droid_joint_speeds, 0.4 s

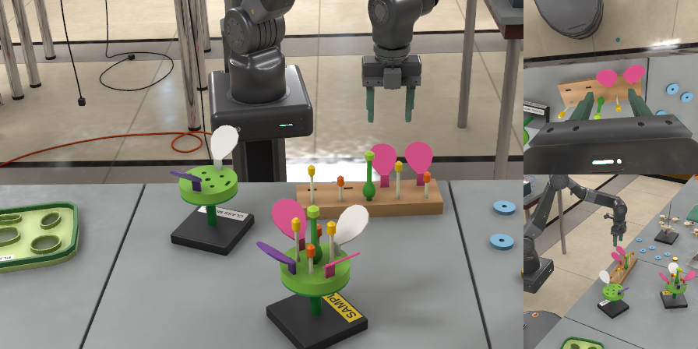R joints -32 38 73 0 70 -139, 555 232 178, -2 0 -100, 16 99 -1, 63. Torso joints 481. Camera 1963 -106 878, -87 5 -50, 9 99 -6

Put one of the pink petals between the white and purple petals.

[-0.24, 0.21, -0.05, -0.03, -0.20, 0.11, 0.43, 0.000]
